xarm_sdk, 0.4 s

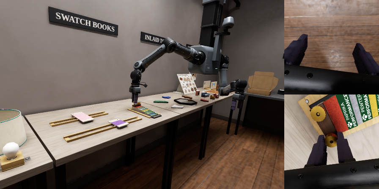R -47 -800 76, 0 0 -100, 100 -6 0, 24. L 390 -44 60, 0 0 -100, 0 100 0, 94. Base. Camera 983 -1433 382, -81 55 -20, 55 83 6
right.set_servo_cartesian([-46.6, -800.0, 75.9, 179.8, 0.1, 86.7])
right.set_gripper_position(219)
left.set_servo_cartesian([389.6, -44.1, 59.6, 180.0, 0.0, 180.0])
left.set_gripper_position(850)
base.move(0.0, 0.0, 0.0)

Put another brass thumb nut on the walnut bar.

right.set_servo_cartesian([-46.8, -799.9, 69.1, 179.9, 0.1, 86.6])
right.set_gripper_position(121)
left.set_servo_cartesian([389.6, -44.1, 59.7, 180.0, 0.0, 180.0])
